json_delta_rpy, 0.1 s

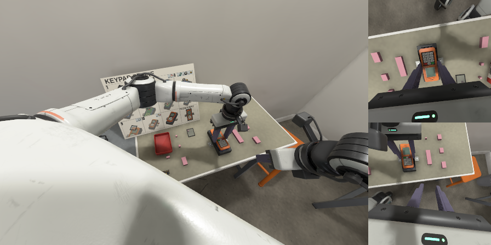R 422 -140 141, 37 11 -92, 49 -87 9, 40. L 489 30 45, 0 -1 -100, -71 70 0, 50. Base. Head 28 52. Camera 136 36 558, 54 29 -79, 48 -88 0

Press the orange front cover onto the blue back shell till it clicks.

{"left": {"position": {"x": 0.0, "y": -0.1, "z": -2.0}, "grip": 0.31}}
